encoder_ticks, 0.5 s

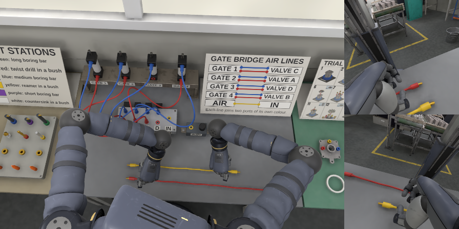R joints 75 44 -106 103 101 -97 -103, 340 -265 51, -3 -37 -93, -99 16 -3, 11, tips 18 29 106, 18 65 108, 7 43 74, -10 40 66, -21 39 59. L joints 83 13 -119 100 -66 85 89, 298 101 48, 1 40 -92, 100 -1 1, 10, tips 17 -29 106, 18 -65 108, 7 -44 74, -10 -40 66, -21 -39 60. Torso joints 744. Base. Camera 82 -48 1191, 40 2 -92, 5 -100 0
2907,2552,838,3223,3193,945,875,11,18,29,106,18,65,108,7,43,74,-10,40,66,-21,39,59,2990,2191,696,3183,1296,3016,3055,10,17,-29,106,18,-65,108,7,-44,74,-10,-40,66,-21,-39,60,744,0,0,2048

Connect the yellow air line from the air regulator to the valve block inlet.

2898,2508,814,3215,3153,910,830,11,18,29,106,18,64,108,7,43,73,-10,40,66,-21,39,59,2982,2179,700,3111,1308,3041,3014,10,17,-29,107,17,-65,108,6,-44,74,-10,-40,66,-21,-39,60,743,0,0,2048
